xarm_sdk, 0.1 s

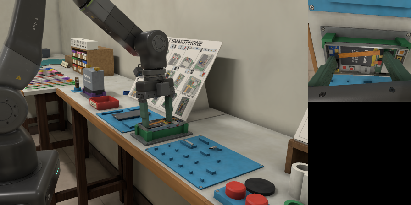R 473 57 44, 6 -11 -99, 85 53 -1, 81. Camera 340 -779 333, 14 95 -27, 99 -14 0
arm.set_servo_cartesian([472.8, 56.9, 44.1, -179.6, 7.3, 122.1])
arm.set_gripper_position(625)

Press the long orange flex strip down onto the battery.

arm.set_servo_cartesian([473.3, 55.8, 39.0, -179.6, 2.7, 122.1])
arm.set_gripper_position(564)
